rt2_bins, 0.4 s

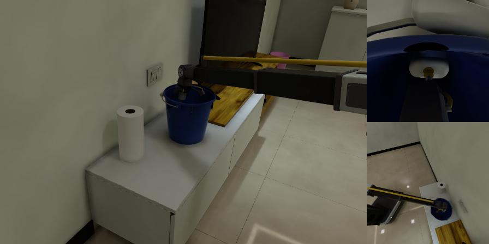R 302 -1008 152, 10 -7 -99, -31 -95 4, 0. Camera 802 162 793, -36 -79 -49, -92 38 6

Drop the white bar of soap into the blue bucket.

0 133 123 73 128 128 128 255
